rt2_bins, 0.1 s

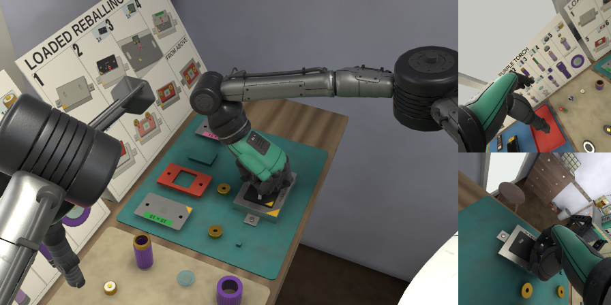R 445 -392 847, 0 0 -100, -99 -12 0, 4, tips 18 33 106, 19 59 108, 6 45 64, -10 41 57, -22 41 52. L 521 26 1103, 0 0 -100, -100 0 0, 96, tips 15 12 123, 21 -106 124, 4 -106 125, -13 -107 122, -28 -104 102. Base. Camera 219 187 1508, 34 -65 -68, -87 -48 3

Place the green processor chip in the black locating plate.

0 128 127 128 128 128 128 254 128 128 128 128 128 128 128 128 128 128 128 128 128 128 128 128 128 128 128 128 128 0 128 128 128 128 128 128 128 128 128 128 128 128 128 128 128 128 128 128
